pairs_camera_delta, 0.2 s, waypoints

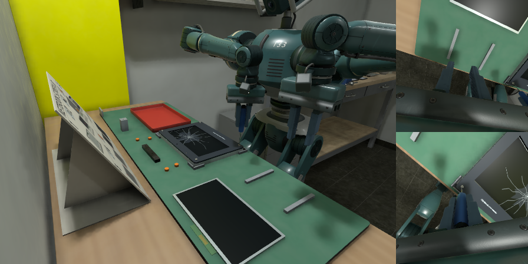R 144 -30 747, -2 91 41, -100 -3 0, 17. L 226 10 502, -2 91 41, -65 -32 69, 30. Base. Camera 392, 2 -91 -41

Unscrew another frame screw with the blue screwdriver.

R: position x=+0 y=+0 z=+0 rotation rx=-0.5 ry=+23.7 rz=+10.2 grip=-17 | L: position x=+0 y=+0 z=+0 | base forward=+0 left=+0 turn_left=+0.0
